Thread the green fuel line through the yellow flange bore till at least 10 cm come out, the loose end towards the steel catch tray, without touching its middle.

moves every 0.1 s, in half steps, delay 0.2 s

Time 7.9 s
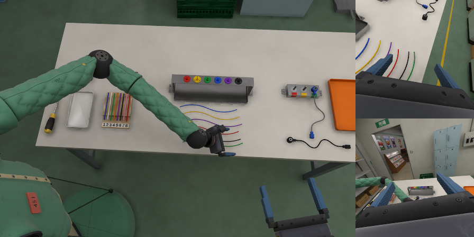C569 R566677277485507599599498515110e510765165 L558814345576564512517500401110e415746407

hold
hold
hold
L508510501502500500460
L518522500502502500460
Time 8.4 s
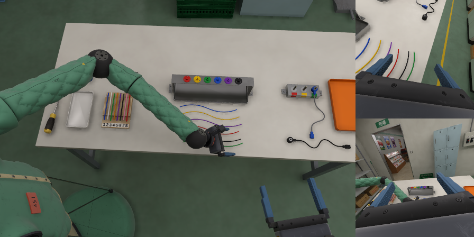C569 R566677278485507599599498515110e510765165 L558813345576564512517500401110e414746407

L522532497500502500460
L518534502500500500460
L514530500500500500460
L508524501500500500472
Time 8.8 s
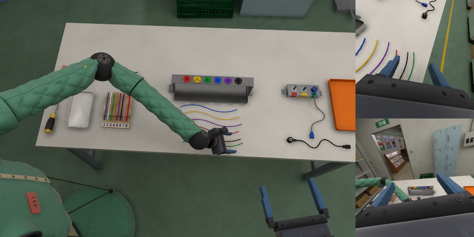C569 R566677277485507599599498515110e510765165 L562818345576564512516500401069e417748404

L502520502
L500518500
L500514500
L500510498
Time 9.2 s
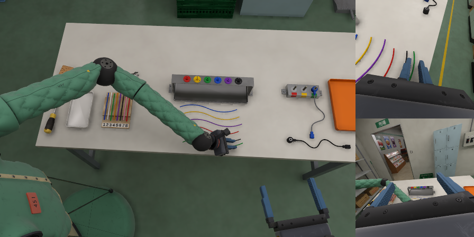C569 R566677278485507599599498515110e510765165 L564824345575565512516500401020e418751401

L498508500
L498508500
hold
hold
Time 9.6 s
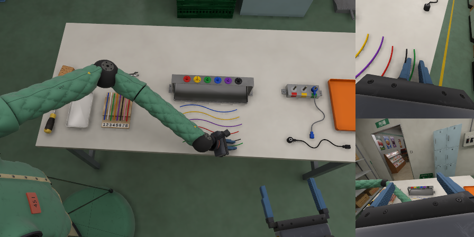C569 R566677277485507599599498515110e510765165 L565828345575565512516500401020e419753400

hold
L498502500500500500480
L498500500
hold
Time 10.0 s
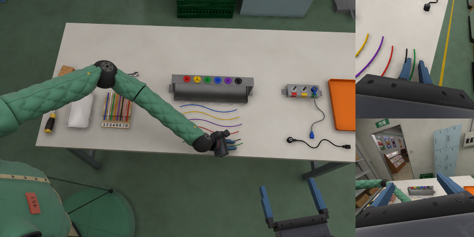C569 R566677277485507599599498515110e510765165 L565828345576564512516500401020e419753399

hold
hold
hold
hold
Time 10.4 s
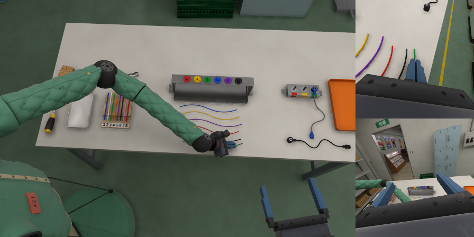C569 R566677278485507599599498515110e510765165 L565828345576564512516500401002e418753399

hold
R496496501500500500460 L498494502
R496496501500500500460 L498488502
R496496501500500500460 L498476500
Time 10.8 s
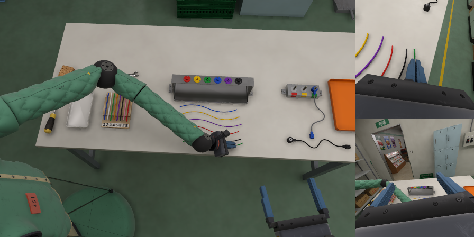C569 R566677277485507599599498515110e510765165 L565828345576564512516500401002e418753399

R494496501500500500460 L496466499500498500500
R494496499500500498460 L496454501496494501500
R496496499500500498460 L496446501490490501500
R496496501500500500460 L497436504486484502500
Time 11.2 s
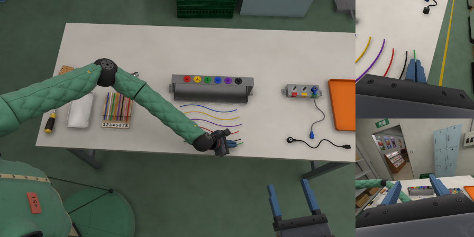C569 R566677278485507599599498516070e510765165 L565824345576564513516500401002e419751401

R496496501500500500480 L495432507482478502500
L491432511478472503500
L490434513476470503500
L488434520476470503500
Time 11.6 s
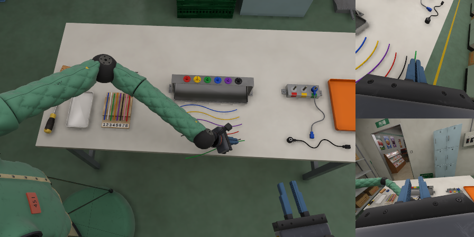C569 R566677278485507599599498516020e510765165 L564811346573567515528491404002e418747403

R494500503 L485434524476470503500
R488516518 L481440529476470503500
R478534535498502500500 L478444533476470503500
R470552552 L475448538476470503500
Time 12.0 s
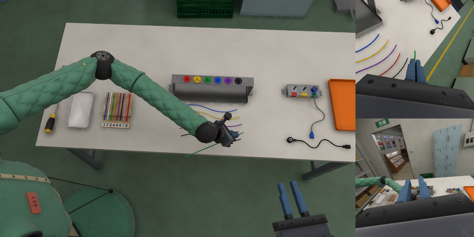C569 R566677278485507599599497516020e510765165 L562798349568571518548476416002e417745406

R465562559498502500500 L473452542476470503500
R464570565496502501500 L471456544476470501500
R464572567 L472460546476470501500
R466570565496502499500e482544533 L471466544476470503500
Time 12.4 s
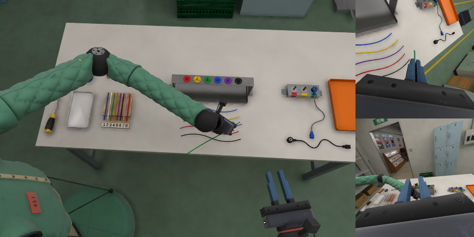C569 R561688287486508599599498514020e507771167 L558787357562576519565463434002e413744409

R466572567e482544535 L471470544476470503500
R465574569496502501500e482540531 L470474546476470503500
R464572567496504501500e482536531 L471478544476470503500
R464572567 L470480546476470503500
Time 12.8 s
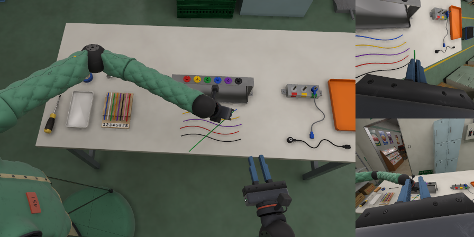C569 R554704302487511599599498513020e503779171 L552780367556581518579455458002e408745413

R464570565496502499500 L469486544476470503500
R464572567 L469490544476470503500
R467572569496502501500 L470494546476470503500
R467574569496504501500 L470496546476470503500
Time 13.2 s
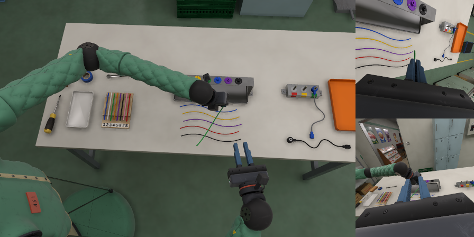C569 R547721317489513598599499511020e498786176 L546777377551585515586451485002e402747416

R467572569496504501500e480536547 L469498544476470503500
R466572567496504501500e480536549 L469498544476470503500
R467572569494502499500e480534551 L469498544476470503500
R468570567494502499500 L471500542476470503500
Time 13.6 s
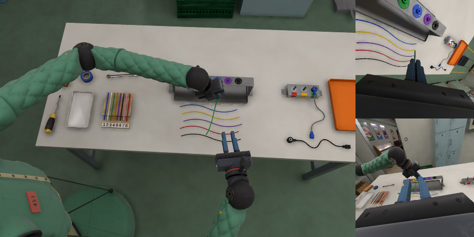C569 R541737331491516598600499509020e494793183 L540776386546588511587453513002e396750419

R468570569496504501500 L471500542476470503500
R468572569496504501500 L469502542476470503500
R469572571494504499500 L469502544476470503500
R469572571494504499500 L469504544476470503500
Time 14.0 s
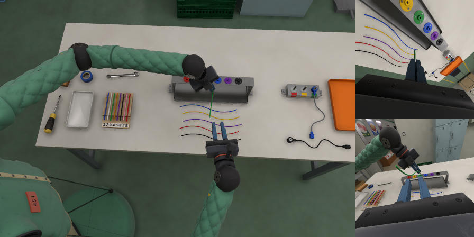C569 R535753346493519598600500507020e489800192 L534777396542591504582460540002e391754420

R471570570494504501500 L471506544476470503500
R471572570494504501500 L469508542476470501500
R473570570494504499500 L471506540478472501500
R473570570494504499500e470524568 L473508538478472503500
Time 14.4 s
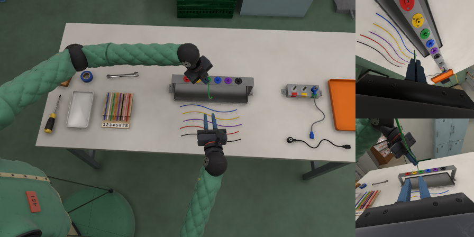C569 R529769362495523597600500505020e484806202 L528779405539592497571472564002e384757422

R475570570494504501500 L475508538478474503500
R475572572494506501500 L476508533480476503500
R479568571492506499500 L480508529482478502500
R481566569492506499500 L483504522486482502500
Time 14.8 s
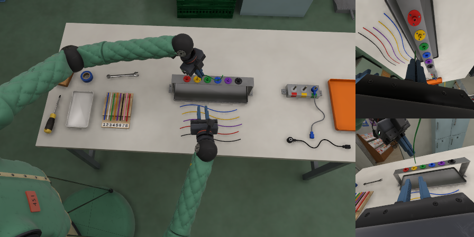C569 R523785377498527596600500502020e478811214 L523781414539591490556485581002e378761422

R484562567492506499500 L484506520488484502500
R489552556492506501500 L488504514490488501500
R494538545494504501500 L489502511492490501500
R496528535494504499500 L495498507496492501500
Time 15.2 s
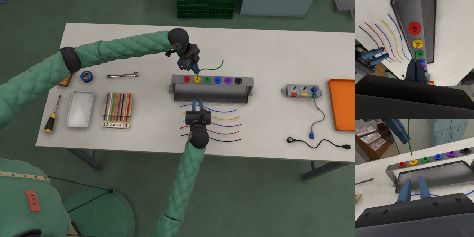C569 R519800393502533594600500498020e472814227 L519783420540590485544496590002e374763423

R500522528494504499500 L496496502498496500500
R500510514
hold
hold
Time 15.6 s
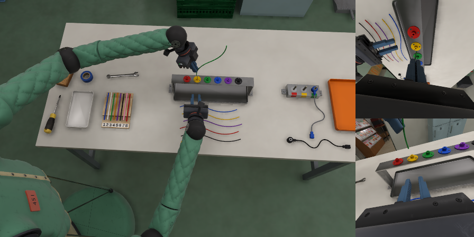C569 R519808402504537593600500495020e470814236 L518784422540590483539500592002e373764423

hold
R499498496
R499498496 L502498498
R499496494 L503498496
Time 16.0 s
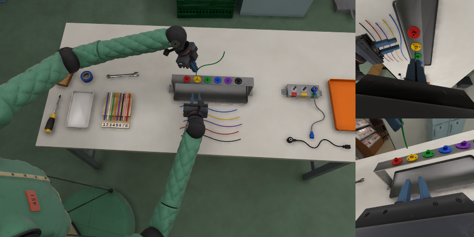C569 R519808402505538593600500495020e469814237 L518784422540590483539500592002e373764423

hold
hold
hold
hold
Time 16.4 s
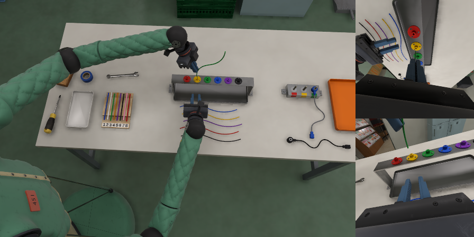C569 R519808402505538592600500495020e469814236 L518784422540590483539500592002e373764422

hold
hold
hold
hold
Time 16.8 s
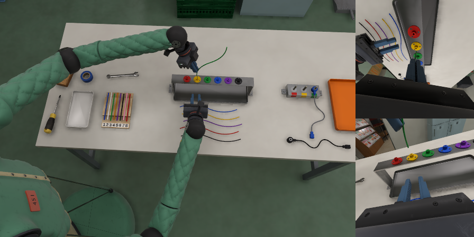C569 R519808402505538592600500495020e469814236 L518784422540590483539500592002e373764422

hold
hold
hold
hold
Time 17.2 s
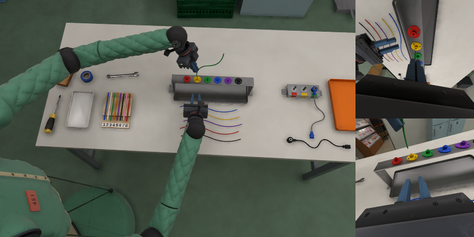C569 R519808402505538593600500495020e469814236 L518784422540590483539500592002e373764422

hold
hold
hold
hold
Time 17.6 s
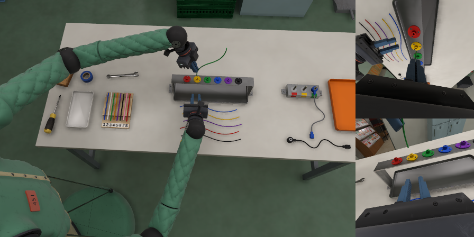C569 R519808402505538593600500495020e469814236 L518784422540590483539500592002e373764422

hold
hold
hold
hold
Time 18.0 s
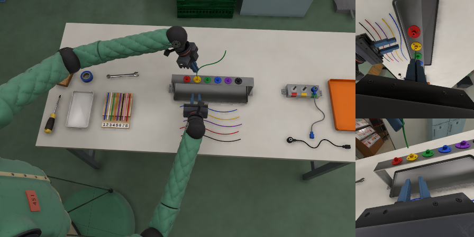C569 R519808402505538593600500495020e469814236 L518784422540590483539500592002e373764422

hold
L502500498
L504506498
L503508496
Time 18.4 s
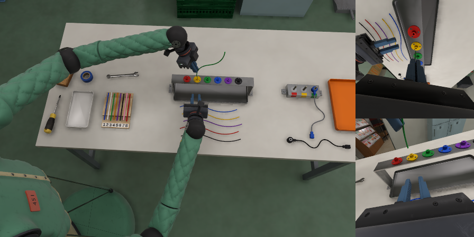C569 R519808402505538593600500495020e469814236 L518784422540590483539500592002e373764422

L503508496
L502508498
L502510498
L500508498
